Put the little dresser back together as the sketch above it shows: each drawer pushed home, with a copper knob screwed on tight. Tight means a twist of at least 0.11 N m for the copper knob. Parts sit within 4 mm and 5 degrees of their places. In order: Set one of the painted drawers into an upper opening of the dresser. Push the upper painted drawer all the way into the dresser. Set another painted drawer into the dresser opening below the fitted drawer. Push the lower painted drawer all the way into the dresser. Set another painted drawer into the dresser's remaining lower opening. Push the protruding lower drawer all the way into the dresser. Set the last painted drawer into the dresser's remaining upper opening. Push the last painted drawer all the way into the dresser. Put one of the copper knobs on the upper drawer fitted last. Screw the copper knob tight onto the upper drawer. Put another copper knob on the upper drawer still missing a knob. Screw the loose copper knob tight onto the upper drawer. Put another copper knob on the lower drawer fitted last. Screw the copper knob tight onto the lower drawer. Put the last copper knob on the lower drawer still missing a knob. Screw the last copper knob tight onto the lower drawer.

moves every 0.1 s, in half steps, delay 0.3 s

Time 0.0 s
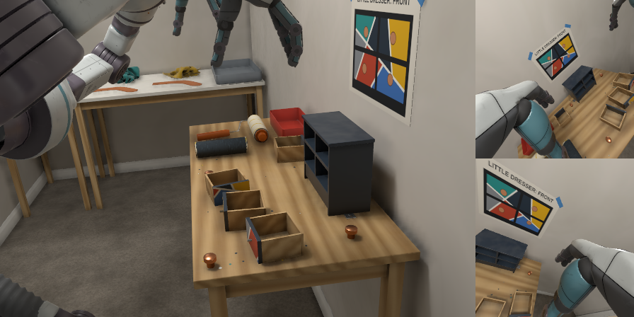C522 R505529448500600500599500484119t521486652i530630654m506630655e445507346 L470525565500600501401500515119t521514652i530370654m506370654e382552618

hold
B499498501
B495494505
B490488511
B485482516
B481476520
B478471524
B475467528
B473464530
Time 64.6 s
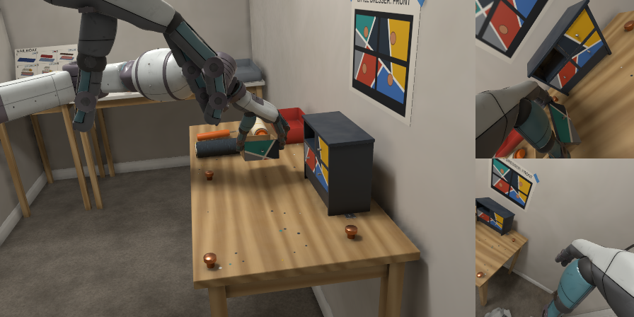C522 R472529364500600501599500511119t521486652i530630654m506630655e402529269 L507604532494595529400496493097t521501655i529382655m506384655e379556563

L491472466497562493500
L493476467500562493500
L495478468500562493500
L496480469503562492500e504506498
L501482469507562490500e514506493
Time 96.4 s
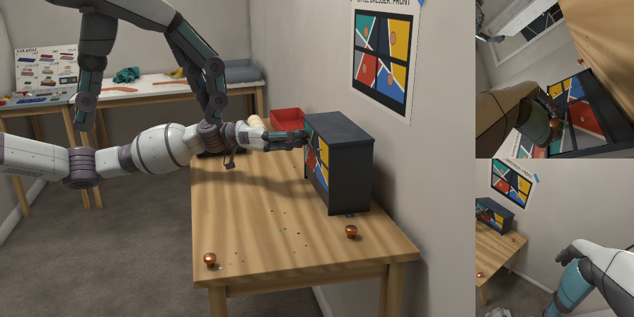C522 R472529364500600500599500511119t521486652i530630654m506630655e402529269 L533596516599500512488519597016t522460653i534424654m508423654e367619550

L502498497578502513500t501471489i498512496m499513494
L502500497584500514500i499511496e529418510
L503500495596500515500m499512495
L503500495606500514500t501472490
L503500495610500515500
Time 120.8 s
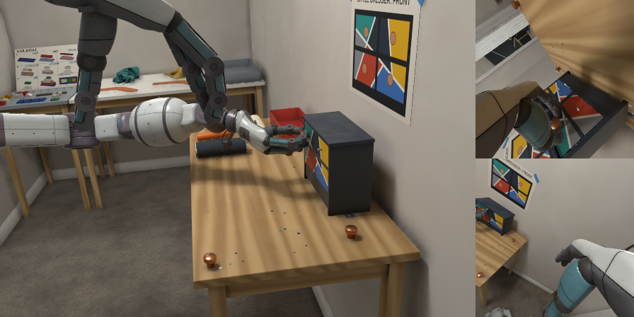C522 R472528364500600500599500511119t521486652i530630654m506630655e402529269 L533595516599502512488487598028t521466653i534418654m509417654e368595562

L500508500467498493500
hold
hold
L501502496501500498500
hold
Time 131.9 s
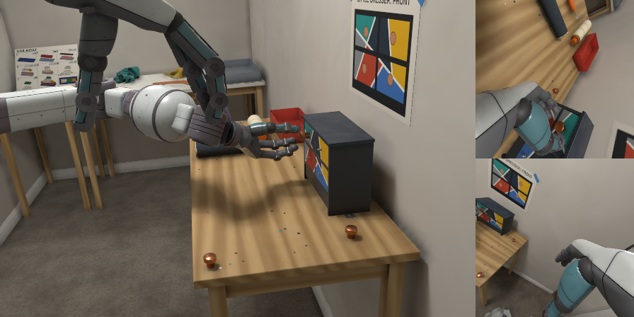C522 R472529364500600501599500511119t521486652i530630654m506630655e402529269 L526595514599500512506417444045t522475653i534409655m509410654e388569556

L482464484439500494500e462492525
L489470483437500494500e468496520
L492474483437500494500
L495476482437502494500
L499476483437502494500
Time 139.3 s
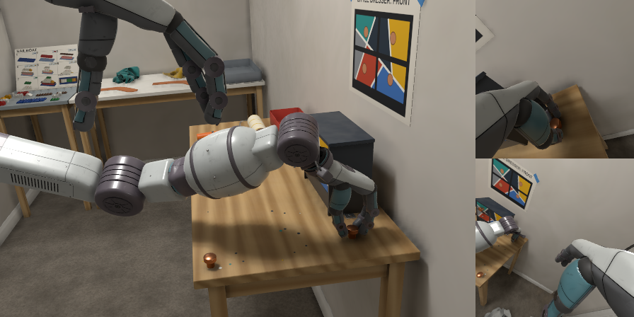C522 R472529364500600500599500511119t521486652i530630654m506630655e402529269 L553627451501600500407501464021t521462653i534422655m509421655e423605476

Lt503471489i497514495m499513494
L500498500t503473490
L500494500498502499500t503472490i497516495m499514494
L494476501500506493500
L488458507502510487500
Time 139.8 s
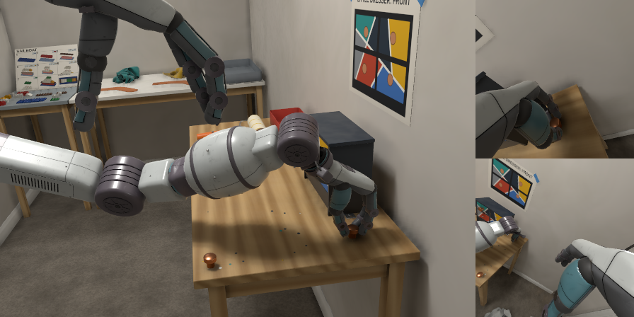C522 R472529364500600500599500511119t521486652i530630654m506630655e402529269 L553627451501600500407501465016t522460652i534424654m509423654e423605476

L477446516506522476500t503474491i498514495m500512495e471540562
L467442524509532465500t503476491i498513495m500511495e454554592
L458452532512538460500t503478493i498512496m500510496e439558611
L455460535515540459500t503479493i498511496e433554609
L454468534519540460500e428550603
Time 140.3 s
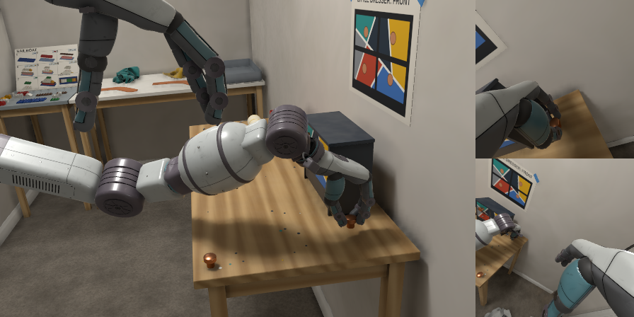C522 R472529364500600501599500511119t521486652i530630654m506630655e402529269 L552619452511599502404511473015t521460652i533424655m508424654e420609482

L454474534521538461500t503480493m499509496e427542598
L455476535523536460500t502480494e425530597
L456480538526536460500
L458480539528534461500t503479493i498512496m500510496
L460484539531532460500
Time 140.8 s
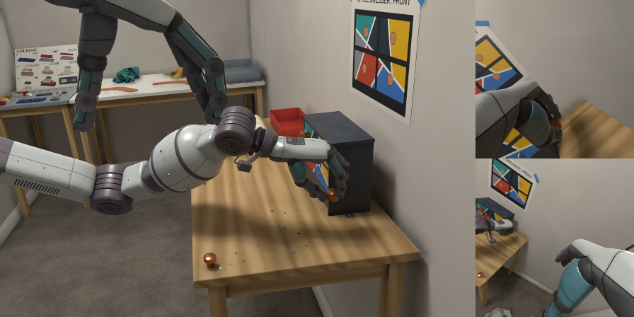C522 R472529364500600501599500511119t521486652i530630654m506630655e402529269 L542608461547588507412546510016t521460652i534424655m509424654e403623509

L463484538532530461500
L465488539535526461500
L467488540538524460500
L469492540540522461500
L475490541541518462500
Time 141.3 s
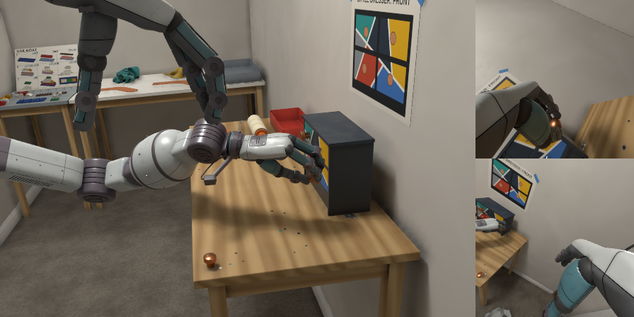C522 R472529364500600501599500511119t521486652i530630654m506630655e402529269 L532602471577563510440565547016t521460653i534424654m509424654e384624533

L481492540541516462500
L489496538543512464500
L498498537542510465500
L512498529537506469500
L524498523529504474500
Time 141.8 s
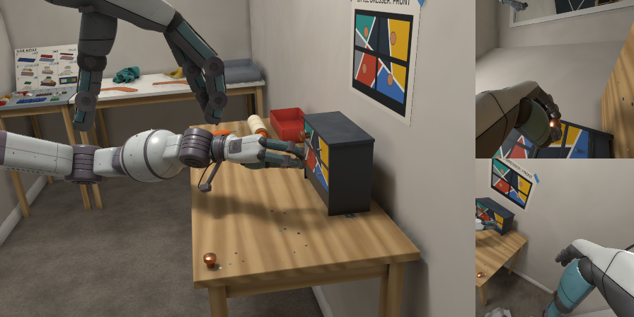C522 R472529364500600501599500511119t521486652i530630654m506630655e402529269 L525597481595529512473557578016t521460653i534424654m509424654e370618549

L530500512518502483500
L529500507510500492500
L518498505
hold
hold
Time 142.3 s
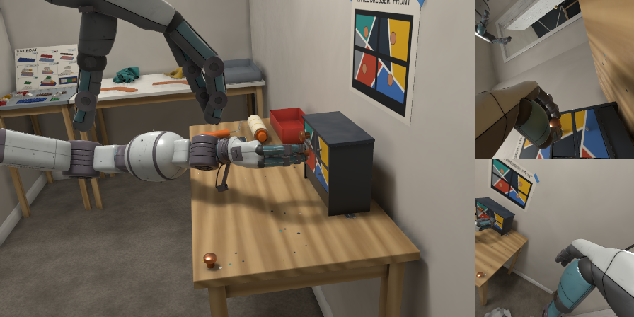C522 R472529364500600500599500511119t521486652i530630654m506630655e402529269 L529596487599501511489536593016t521460653i534424654m509424654e369616552

hold
hold
L504500498
L506500499
L509498501500498500500
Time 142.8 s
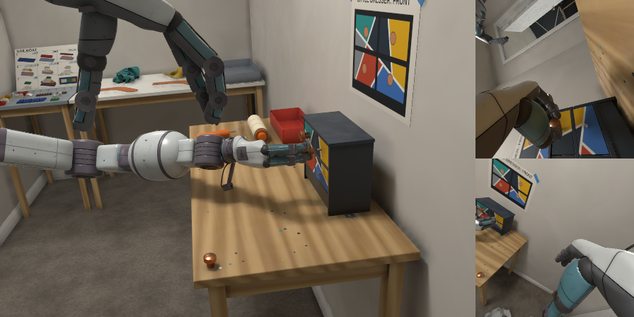C522 R472529364500600500599500511119t521486652i530630654m506630655e402529269 L531595488599500511489534593016t521460653i534424654m509424654e371615551

L511498502
L512500500
L514500500
L513500502
L512500500
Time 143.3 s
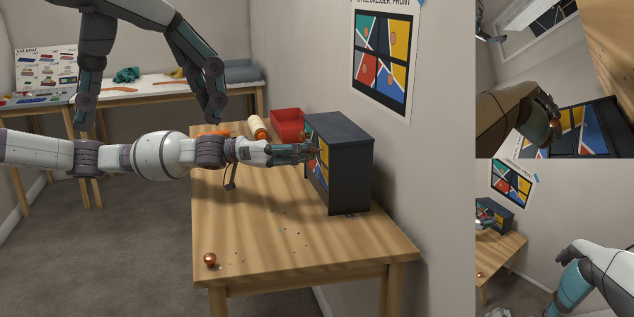C522 R472529364500600500599500511119t521486652i530630654m506630655e402529269 L533595488599500512489534593016t521460653i534424654m509424654e372615550

hold
L503500499
hold
hold
L504500498518500502500
L504500498537500505500
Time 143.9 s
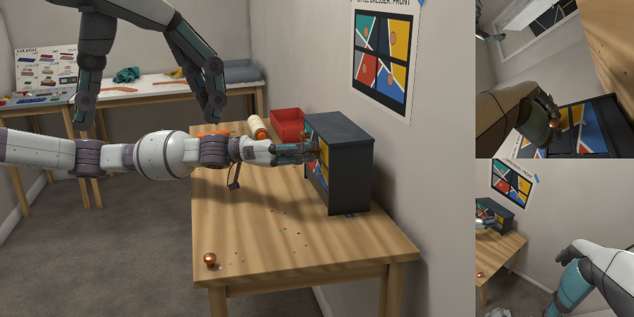C522 R472528364500600500599500511119t521486652i530630654m506630655e402529269 L535595488599500512489534593016t521461653i534425654m509424654e374614549

L502500497545500508500
L501500498543500507500
L501500498539502506500
L503500499538502508500t502477492m500508497
L503500499538500508500
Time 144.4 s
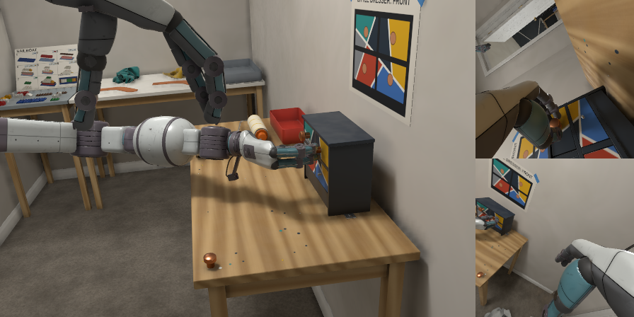C522 R472528364500600500599500511119t521486652i530630654m506630655e402529269 L536595488599499513488511599016t521461653i533425654m509425654e376600556

L501500498539500506500
L501500498539500506500
L501500498539500506500e522384493
L501500498538500508500e525386483
L501500498539500509500e524388478
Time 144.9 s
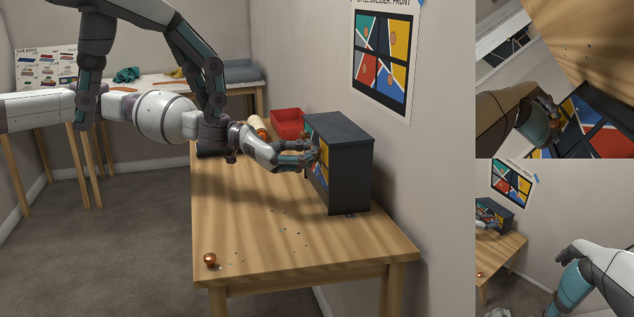C522 R472528364500600500599500511119t521486652i530630654m506630655e402529269 L536595488599499512488476596016t521461653i534425654m509425654e381571561

L501500498545500508500
L501500498552500508500e532376454
L501500498557500508500e533380445
L501498498545498508500e526410453
L501500498523498505500
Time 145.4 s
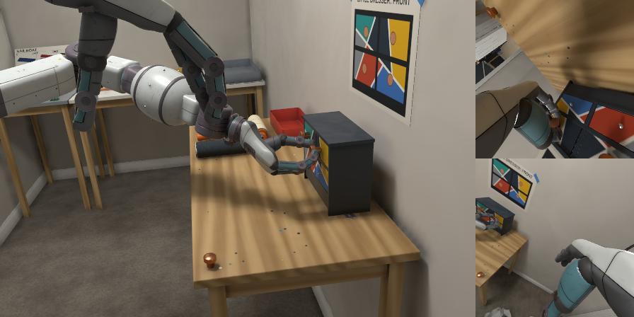C522 R472528364500600500599500511119t521486652i530630654m506630655e402529269 L536595488599499511490442581016t521461653i534425654m509425654e386544557

hold
hold
Lt501479493i499510497m499508497
Lt501490498i499505499m500504499
L502500501497500501500t500501500i499500500m501500500
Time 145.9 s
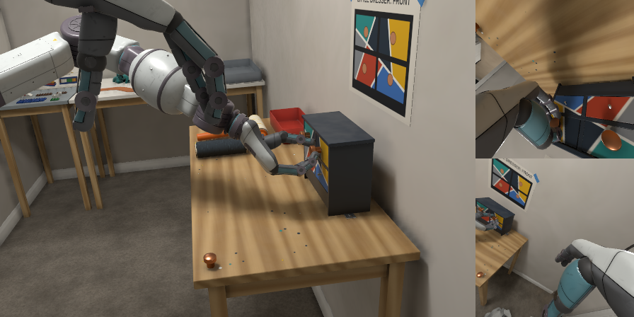C522 R472528364500600500599500511119t521486652i530630654m506630655e402529269 L536595488599500511493423564016t522461653i534425654m509425654e391527549

L500500500493500500500i499499500m500499500
L500500500485500497500
L501500498472500496500t500500499i500499500m500499500
L500500500461500494500t500501500i500499500m500498500
L499500502456500495500t500503500i500496500m500496500
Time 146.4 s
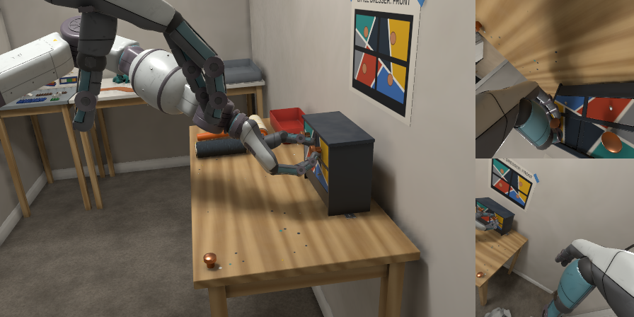C522 R472529364500600500599500511119t521486652i530630654m506630655e402529269 L536595487599500511493426566020t521463653i533423655m509423654e391528549

L499502502454500494500i500496499
L500500500455502492500t501502500i500497500
L498502503458502492500i500498500m500498500
L498500503458500492500m500498500
L499502502459500493500
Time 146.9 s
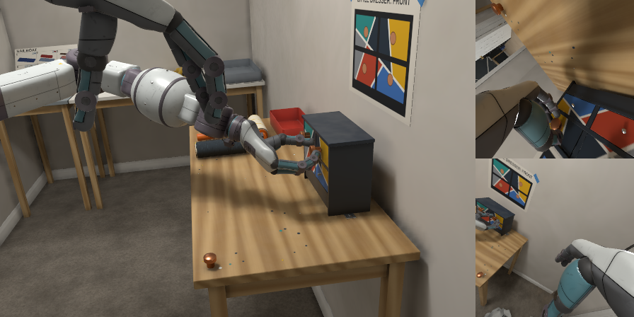C522 R472528364500600500599500511119t521486652i530630654m506630655e402529269 L536595487599501512490454588027t521466653i534419654m509420654e386548558

L499502502459500493500
L499500502458500492500t499500500
L499502502458500492500
L501502503457500493500
L500500500455500492500
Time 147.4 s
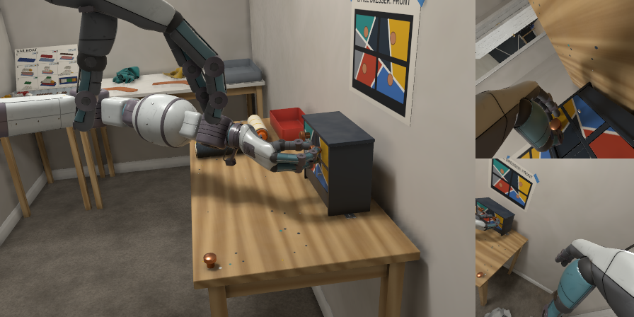C522 R472529364500600500599500511119t521486652i530630654m506630655e402529269 L535595487599501512488490599029t522467653i534418654m509418654e380577561

L500500500455500492500
L499504502464500493500
L501502503480500494500
hold
hold
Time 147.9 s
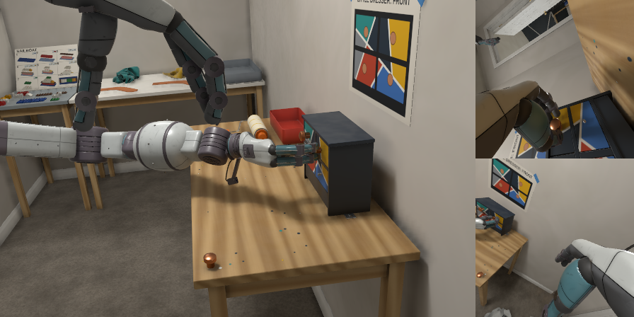C522 R472529364500600500599500511119t521486652i530630654m506630655e402529269 L535595488599501512489529595029t521467653i534418654m509417654e375604554

Li500501500m500501500
Lt500496500i500504500m500505500
hold
L500500500502500501500i500504500m500505500
Lt500497500i500504500m500504500
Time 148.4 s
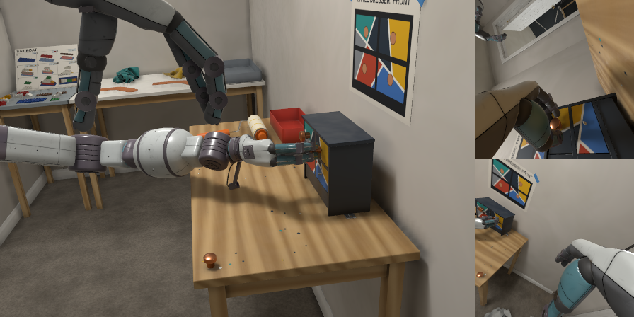C522 R472529364500600500599500511119t521486652i530630654m506630655e402529269 L535595488599500512489534593028t521467653i534418654m509418654e374611551

L500500500507500500500t500497500m501500500
L501500498522500503500t501496499m500502499
L501498498537500505500t502484495i499507497m500508496
L501498498544500505500t502479493i498509496m499511495
L500498500546500506500
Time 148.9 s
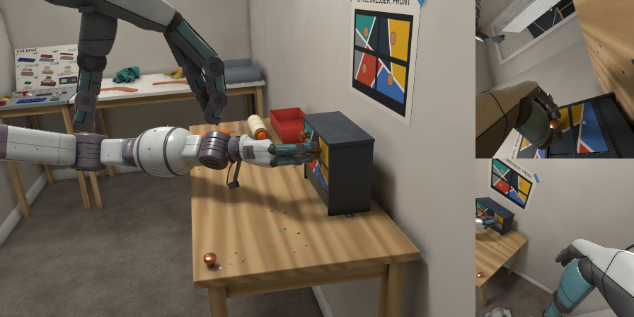C522 R472529364500600500599500511119t521486652i530630654m506630655e402529269 L535595488599500512489530595020t521463653i534423655m509423655e375610552

L500500500545500508500
L500498500545500508500
L501498498545500508500t500479493i499510497e523382508
L501498498545500508500
L501500498545500508500t500476492i499511497m499511496e522390495
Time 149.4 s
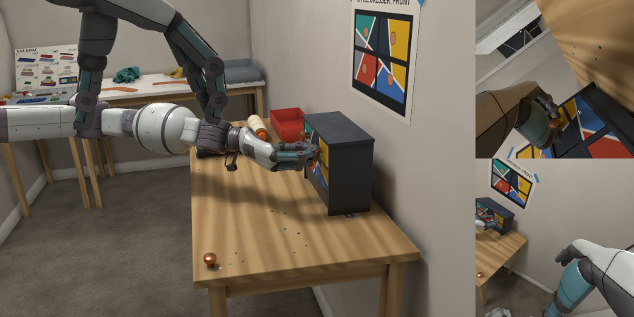C522 R472529364500600500599500511119t521486652i530630654m506630655e402529269 L536595488599499512488491599016t523461652i533424654m509424654e378585560

L503498499545500508500t501473490i498513496m499513495e525394488
L503498499558500509500t501472489e528398480
L502498497576500511500t501471489i498514495m500515494e535398468
L501500496564500511500
L502498494532498506500
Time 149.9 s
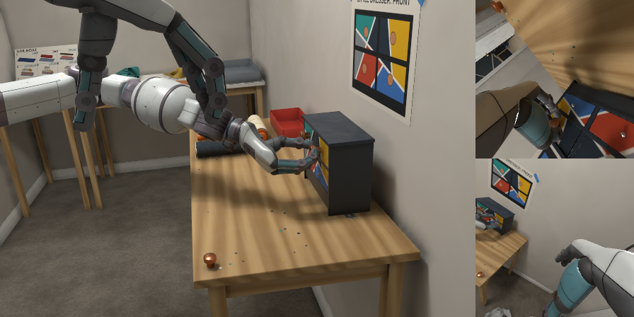C522 R472528364500600500599500511119t521486652i530630654m506630655e402529269 L536595488599499512489451586015t523461652i534425654m508425654e383559560

L504500498508498503500t500473490i497513496m499514494
L503500499t500474491i497512496m499513494
L503500499499500502500t500477492i497510496m499512495
Li498510496
Lt500489497i499505499m500506498
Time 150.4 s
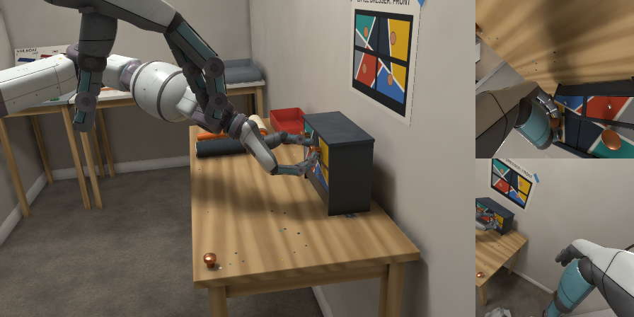C522 R472529364500600500599500511119t521486652i530630654m506630655e402529269 L536595488599499511492423563015t522461652i534425654m509424654e388544555

L501498498498500499500t501500500i501500500m501500500
L503498499494500498500t500501500m500499500
L503500499488500500500i500499500
L501500498473500497500t499500500m500499500
L501500498457500493500t500501500i499498500m500499500e482554520
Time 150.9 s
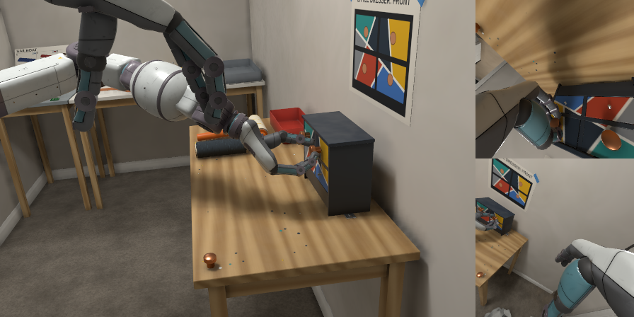C522 R472529364500600500599500511119t521486652i530630654m506630655e402529269 L536595488599500511493424564018t523462653i534424654m509423654e388544555

L500502500445500493500t500504500i499496500m500496500
L500502500442500493500i500496500
L497502501443502492500i500497500
L499502502449502491500t499500500i500498500m500498500
L499500502451500492500
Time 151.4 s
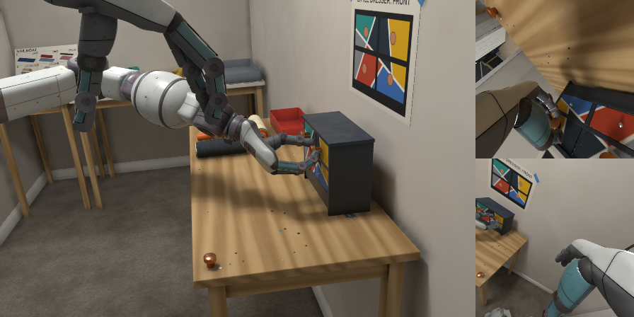C522 R472529364500600500599500511119t521486652i530630654m506630655e402529269 L536595487599501512490449586024t522465653i534421654m509420654e385553559

L499500502451500492500
L499502502449500491500
L499502502449500490500
L500504500448500492500t500501500
L501502503449500490500e485604464
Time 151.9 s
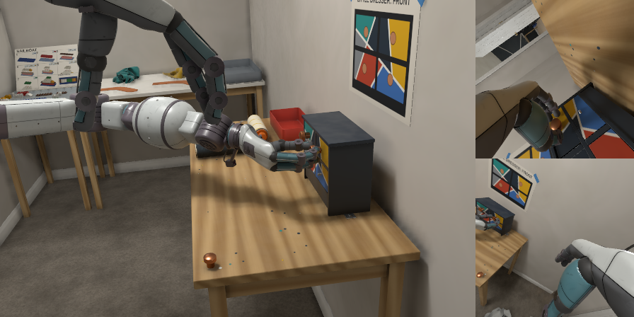C522 R472529364500600501599500511119t521486652i530630654m506630655e402529269 L535595488599501512488494599028t521466653i534418654m509418654e379580560

L501502503462498492500e490574472
L501500503482498495500
hold
hold
hold
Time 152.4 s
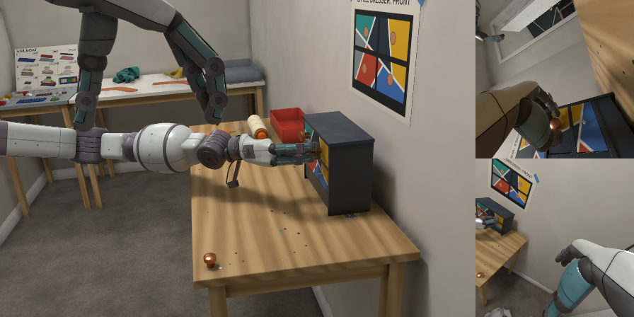C522 R472529364500600500599500511119t521486652i530630654m506630655e402529269 L535595488599501512489533594029t521467653i534418654m509418654e375605554

L500502500501500498500t500497500i500503500m500504500
Li500504500m500505500
L500500500t500496500i500504500
L500498500502500501500i500504500m500505500
L500500500506500502500t500497500i500504500
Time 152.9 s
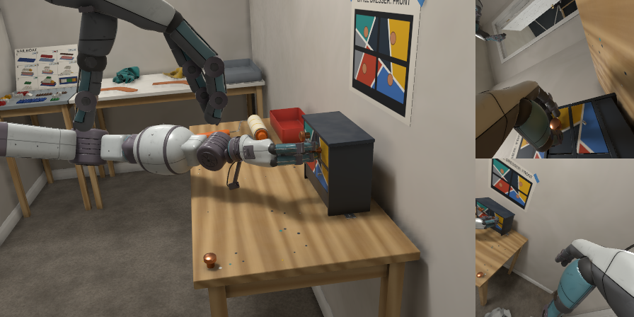C522 R472529364500600500599500511119t521486652i530630654m506630655e402529269 L535595488599500512489534593026t521466653i534419654m509419654e375606553

L500500500522500503500t500501500i500499500m500500499
L501500498538500504500t501489497i499504498m500504497
L501498498551500507500t502478493i498509497m499510496
L501498498557500508500t503470489i498514495m499514494
L500498500561500509500t502477493i499510497m500510497e521380523
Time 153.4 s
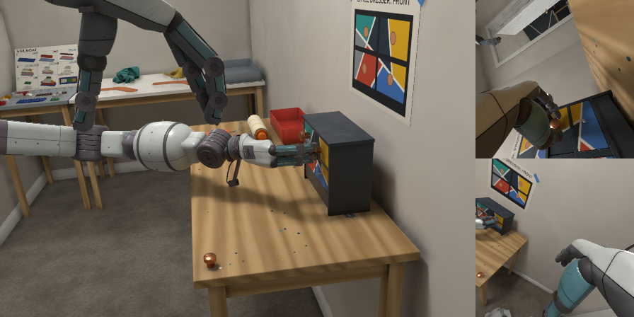C522 R472529364500600500599500511119t521486652i530630654m506630655e402529269 L535595488599499512489524597020t521464653i534423654m509423654e375603555

L502498501570500510500t502478493e523386513
L503498499579500514500i498510497m500509496e528394501
L502498497587500514500t502475491i498512496m499511495
L502500497591500514500t502472490i498513496m499513495
L502498497567498510500
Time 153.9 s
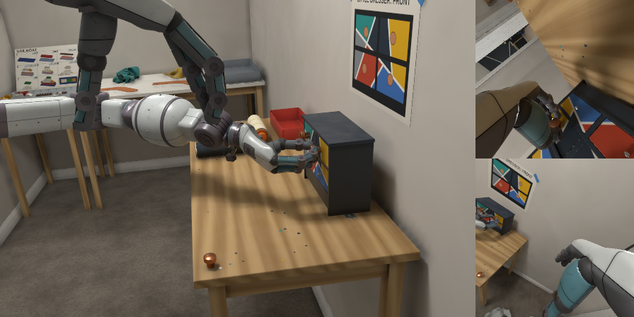C522 R472528364500600500599500511119t521486652i530630654m506630655e402529269 L536595488599498512488468594016t522461652i534424654m509425654e380578560

L501498498532498506500m499512495
Lt502474491i497512496
Lt502476491i497511496m499511495
Lt501479493i498510497m500510496
L503500499497500501500t501490497i500505498m500504498
